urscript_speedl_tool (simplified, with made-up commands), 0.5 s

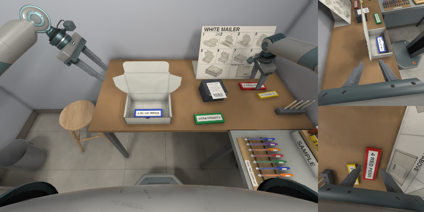R 588 597 578, 26 97 0, -1 0 100, 76. L -252 419 462, 53 85 0, 0 0 -100, 61. Base. Head -1 56. Camera 1420, 0 83 56, 100 0 0

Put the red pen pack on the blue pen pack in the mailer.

right: speedl(in_tool([0.009, 0.000, 0.030, 0.00, 0.00, 0.00]), a=5)
right: rq_move(104)
left: speedl(in_tool([0.000, 0.000, 0.000, 0.00, 0.00, 0.00]), a=5)
left: rq_move(134)
set_base([0.000, 0.000, 0.000])
set_head([0.00, 0.00])
